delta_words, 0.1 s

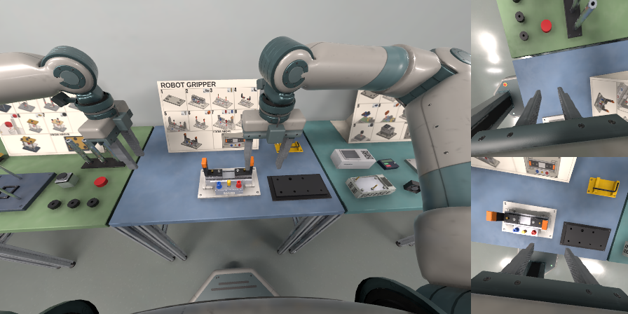R 80 350 291, -1 100 1, 100 1 6, 80. L -315 371 330, 0 100 0, -3 0 100, 43. Base. Camera 528, 0 74 67, 100 0 0

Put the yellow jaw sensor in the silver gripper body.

R right 35 up 22 near 4 tipaway 0 L right 0 B500500500
